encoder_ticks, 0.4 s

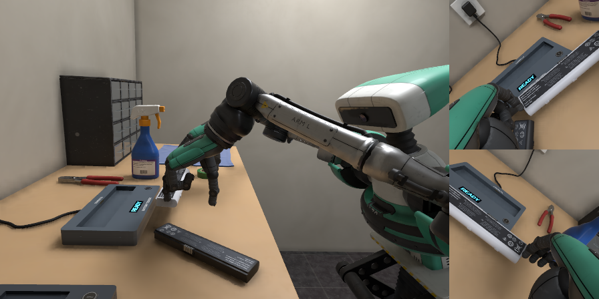R joints 125 36 -78 94 -107 83 -125, 638 -77 72, 4 8 -100, 100 7 5, 74, tips 15 2 125, 20 91 125, 4 92 125, -12 92 122, -27 94 108. L joints 134 45 -89 91 87 -75 39, 648 146 72, -1 -7 -100, -98 17 0, 50, tips 15 -2 124, 14 -91 126, 6 -44 75, -10 -40 66, -21 -39 59. Torso joints 86. Camera 611 629 278, -5 -97 -22, -100 5 5
3471,2462,1165,3118,833,2994,625,74,15,2,125,20,91,125,4,92,125,-12,92,122,-27,94,108,3571,2561,1031,3082,3038,1198,2497,50,15,-2,124,14,-91,126,6,-44,75,-10,-40,66,-21,-39,59,86

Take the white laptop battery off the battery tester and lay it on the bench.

3459,2604,1189,3355,865,3025,708,76,15,2,125,34,94,125,4,92,125,-13,92,122,-27,94,108,3578,2621,1041,3286,3044,1198,2604,52,15,-2,124,26,-93,126,5,-44,74,-10,-40,66,-21,-39,59,86
